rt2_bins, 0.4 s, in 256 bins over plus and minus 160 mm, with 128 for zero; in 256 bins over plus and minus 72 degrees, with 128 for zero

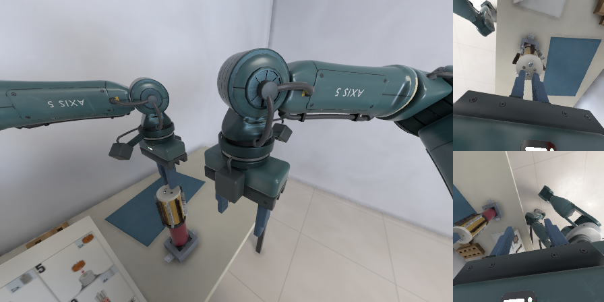R 287 -63 304, 0 1 -100, -71 -70 0, 64. L 436 85 272, 0 0 -100, 70 71 0, 16. Base. Head -9 29. Camera 119 -14 530, 86 -13 -49, -15 -99 0

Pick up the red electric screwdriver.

0 128 128 128 128 128 128 108 128 128 160 128 128 128 219 128 128 128 128 128
